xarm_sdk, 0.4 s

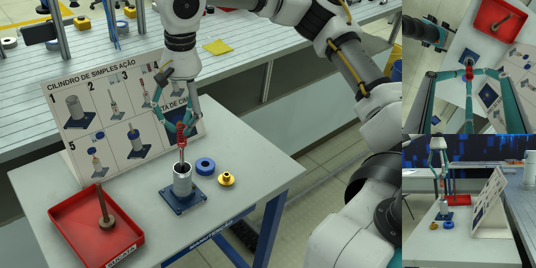R 479 -6 238, 0 0 -100, 99 -10 0, 20, tips 0 -16 199, 14 8 199, -15 8 199. Camera -2 392 742, 55 -53 -64, -68 -74 2
arm.set_servo_cartesian([478.9, -6.5, 238.1, 180.0, 0.1, 84.2])
arm.set_gripper_position(95)
arm.move_thumb(0.0, -15.8, 198.7)
arm.move_index(13.8, 8.0, 198.7)
arm.move_middle(-14.5, 8.4, 199.2)

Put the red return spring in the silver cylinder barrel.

arm.set_servo_cartesian([477.7, -5.4, 227.4, 180.0, 0.2, 84.2])
arm.set_gripper_position(20)
arm.move_thumb(0.0, -11.2, 197.2)
arm.move_index(5.4, 4.7, 196.3)
arm.move_middle(-5.6, 3.4, 196.2)
